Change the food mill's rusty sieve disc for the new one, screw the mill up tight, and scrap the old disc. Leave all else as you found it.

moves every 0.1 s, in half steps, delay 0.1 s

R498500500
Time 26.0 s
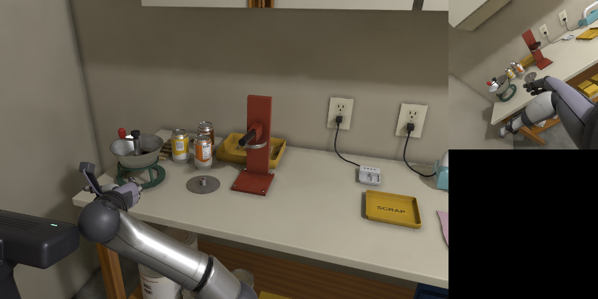C526 R437602424434522572575522563080t513490603i518589604m503590605r489590602e504637374

R498498500
R498492500e500492500
R498482500e500484500
R496472501e500472500
R496462501e500462500
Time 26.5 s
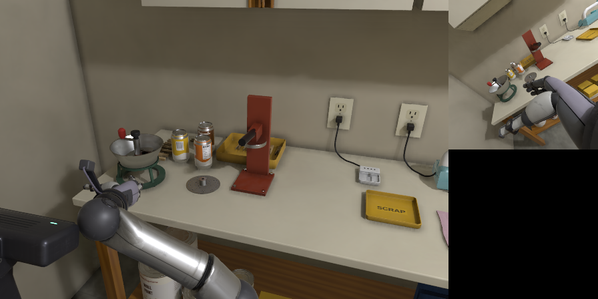C526 R437600424434522572575522563080t513490603i518589604m503590605r489590602e504636374

R496452501e500452500
R498442500e500446500
R498434500e498440499
R498432500e496438499
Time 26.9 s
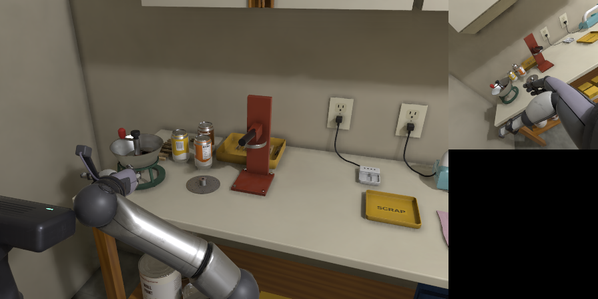C526 R437593424434522572575522563080t513490603i518589604m503590605r489590602e504629373

R498436500e498440499
R498440500e500442500
R498440500e500442500
R496442501e500444502
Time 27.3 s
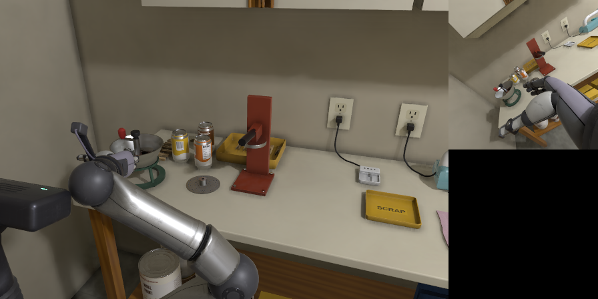C526 R437582424434522572575522562080t513490603i518589604m503590605r489590602e503620373

R496446501e500446502
R496444501e500446500
R498446500e500446500
R498444500e502446500
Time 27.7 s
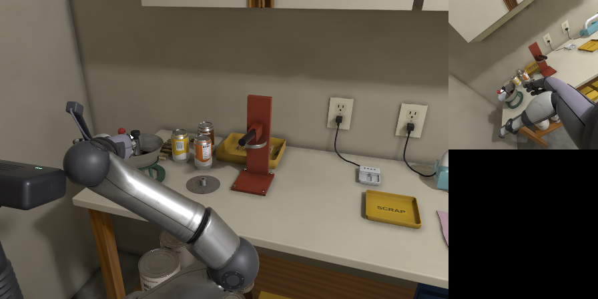C526 R437573424434522572575522562080t513490603i518589604m503590605r489590602e503611373

R498442500e500444500
R498444500e500444500
R498444500e500444502
R496442501e500444500
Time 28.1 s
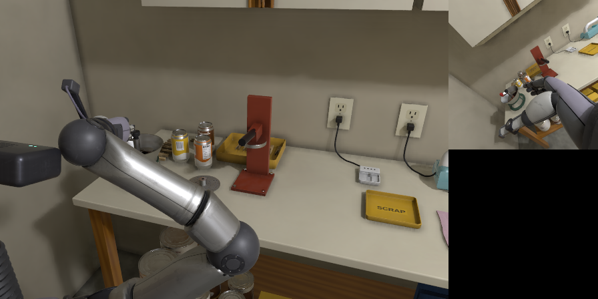C526 R437565424434522572575522562080t513490603i518589604m503590605r489590602e503602373

R496442501e500444500
R496444501e500444500
R498444500e500444500
R498444500e502446501
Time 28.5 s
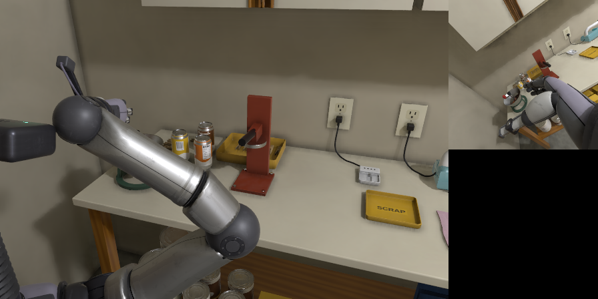C526 R437556424434522572575522563080t513490603i518589604m503590605r489590602e503593373

R498442500e500444500
R496444501e500446502
R496444501e500446500
R496448501e502448501
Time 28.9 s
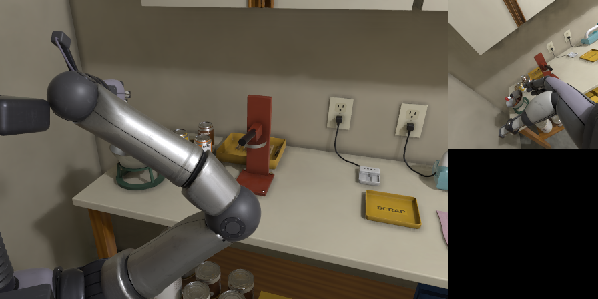C526 R437547424434522572575522563080t513490603i518589604m503590605r489590602e503584373

R498444500e502446500
R498444499e500444500
R498444500e500444500
R496444501e500444500
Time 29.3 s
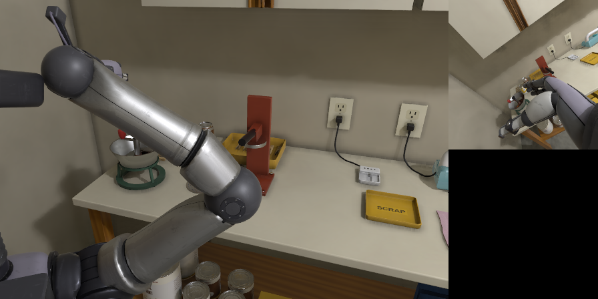C526 R438538424434522572575522563080t513490603i518589604m503590605r489590602e503575373

R496444501e500444502
R496442501e500444500
R496444501e500446502
R498450500e502450501
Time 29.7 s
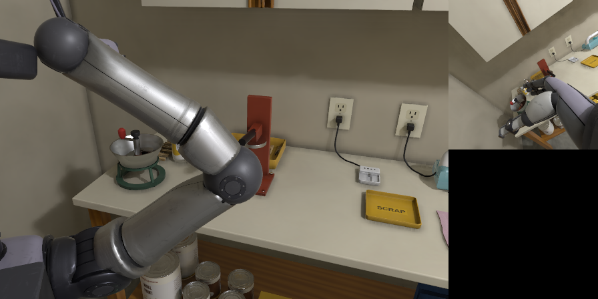C526 R437530424434522572575522562080t513490603i518589604m503590605r489590602e503566373

R498458500e507454502
R498468500e507464502
R496480501
R496490501
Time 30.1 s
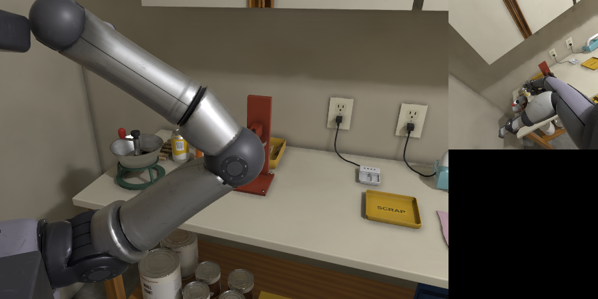C526 R438523424434521572575522563080t513490603i518589604m503590605r489590602e504559374

hold
hold
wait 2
Rr500499500
Ri501500500m501500500r500485501
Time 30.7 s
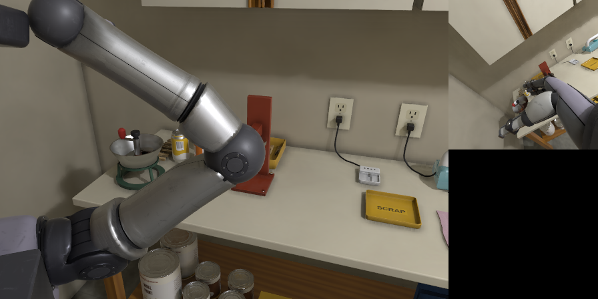C526 R437522424434522572575522563080t513490603i518589604m503590605r489590602e504557374

Ri502500500r501459492
Rm502500500r502448467
Rr502464457
Rr502486467
